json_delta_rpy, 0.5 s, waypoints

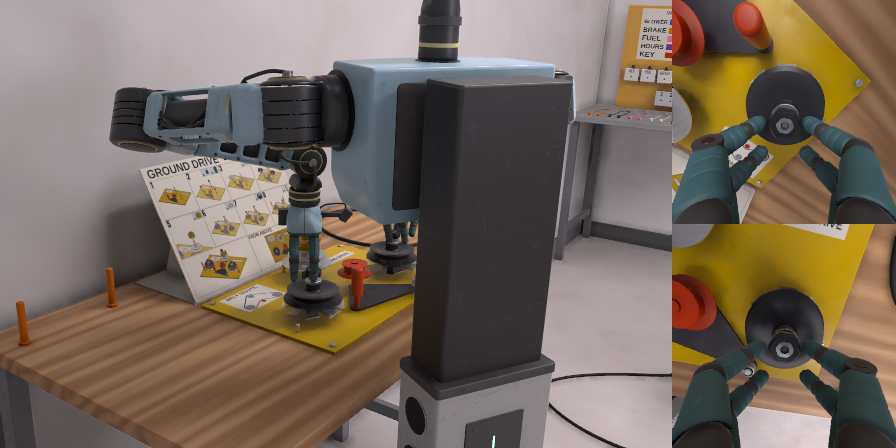R 422 -171 108, 0 0 -100, 67 -75 0, 36, tips 18 -26 131, 19 26 131, -19 25 131, -19 -25 131. L 295 118 108, 1 0 -100, -93 38 -1, 36, tips 19 26 131, 19 -26 131, -19 -26 131, -19 26 131. Base. Camera -892 616 608, 86 -41 -30, -42 -91 2

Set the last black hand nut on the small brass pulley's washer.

{"right": {"position": {"x": -5.9, "y": -33.7, "z": 18.1}, "rotation": {"roll": 0.0, "pitch": 0.0, "yaw": 8.7}, "grip": 0.36, "thumb": {"thumb_x": 0.0, "thumb_y": -2.0, "thumb_z": 0.0}, "index": {"index_x": 0.0, "index_y": 2.0, "index_z": 0.0}, "middle": {"middle_x": 0.0, "middle_y": 3.0, "middle_z": 0.0}, "ring": {"ring_x": 0.0, "ring_y": -3.0, "ring_z": 0.0}}, "left": {"position": {"x": 10.4, "y": 36.8, "z": 28.1}, "rotation": {"roll": 0.3, "pitch": 0.7, "yaw": 9.2}, "grip": 0.00, "thumb": {"thumb_x": 0.0, "thumb_y": -19.0, "thumb_z": -6.0}, "index": {"index_x": 0.0, "index_y": 27.8, "index_z": -10.1}, "middle": {"middle_x": 0.0, "middle_y": 27.6, "middle_z": -10.3}, "ring": {"ring_x": 0.0, "ring_y": -27.1, "ring_z": -9.3}}, "base": {"forward": -0.1, "left": 0.1, "turn_left": 0.0}}
